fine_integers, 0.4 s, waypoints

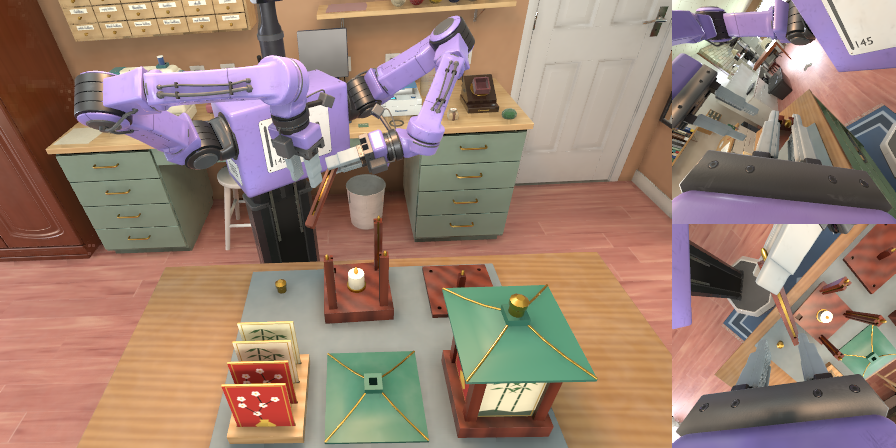R 374 -105 295, -7 14 -99, 92 38 -1, 40. L 337 -21 274, -41 -88 -23, -41 41 -82, 17. Base. Camera 1050 -403 733, -70 37 -61, 51 86 -7
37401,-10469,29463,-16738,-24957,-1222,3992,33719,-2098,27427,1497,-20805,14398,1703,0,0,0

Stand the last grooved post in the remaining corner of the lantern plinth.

38764,-18990,29007,-19764,-19791,-5466,3992,36102,-4559,27223,8017,-19020,15440,0,3,0,-2
